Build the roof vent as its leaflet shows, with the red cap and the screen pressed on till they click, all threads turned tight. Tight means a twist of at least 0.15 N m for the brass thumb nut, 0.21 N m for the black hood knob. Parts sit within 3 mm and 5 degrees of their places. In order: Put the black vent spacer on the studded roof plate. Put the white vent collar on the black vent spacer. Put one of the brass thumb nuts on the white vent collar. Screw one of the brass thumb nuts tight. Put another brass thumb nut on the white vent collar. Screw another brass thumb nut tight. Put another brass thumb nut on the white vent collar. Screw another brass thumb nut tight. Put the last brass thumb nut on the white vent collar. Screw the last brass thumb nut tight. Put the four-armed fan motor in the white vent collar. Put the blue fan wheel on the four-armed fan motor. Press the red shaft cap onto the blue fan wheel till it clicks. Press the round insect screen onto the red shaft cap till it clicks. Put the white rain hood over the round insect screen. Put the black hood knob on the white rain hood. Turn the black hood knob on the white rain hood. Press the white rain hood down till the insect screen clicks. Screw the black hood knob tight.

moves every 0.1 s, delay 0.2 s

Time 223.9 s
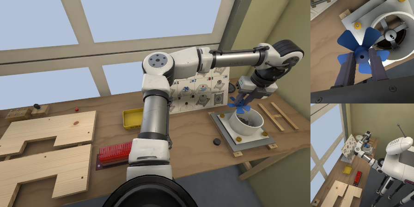C547 R595603343497600507599504487024e508556331

R518526497496502498500
R505520500
R502509500
R500503500
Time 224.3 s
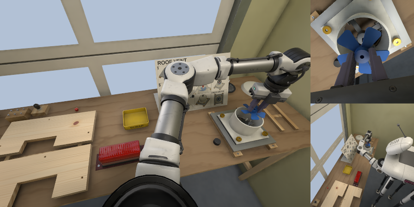C547 R606612341500600500599500483024e518562331

hold
hold
hold
R500508500
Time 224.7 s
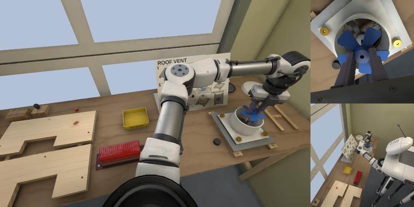C547 R606613341500600500599500483024e517563331

R499515499
R499518500
R499515500e499504501
R500509500
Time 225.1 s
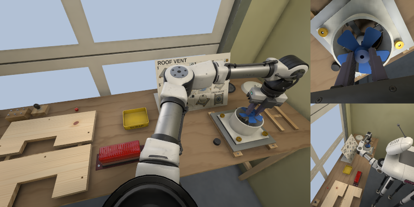C547 R606617341500600500599500483024e517566331

hold
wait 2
R500501499
R501502499
R501504500
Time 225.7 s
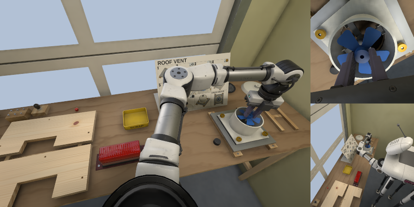C547 R606620341500600500599500483024e517566331

R500505500
R500506500
R500505500
R500505500
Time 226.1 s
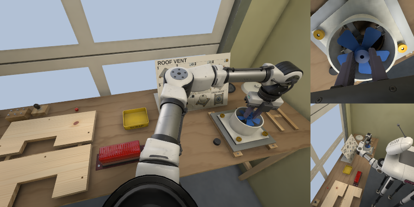C547 R606622341500600500599500483024e517567331

R500506500
R500506500
R500505500
R500505500
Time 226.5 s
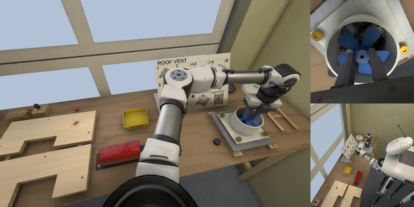C547 R606624341500600500599500483024e517569332

R500505500
R500505500
R500505500
R500505500
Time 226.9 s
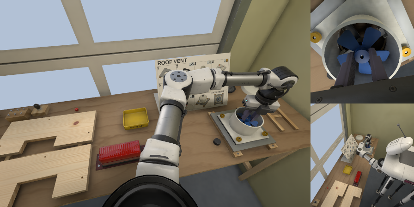C547 R606626341500600500599500483024e517570332

R500505500
R500504500
R500504500
R500500500
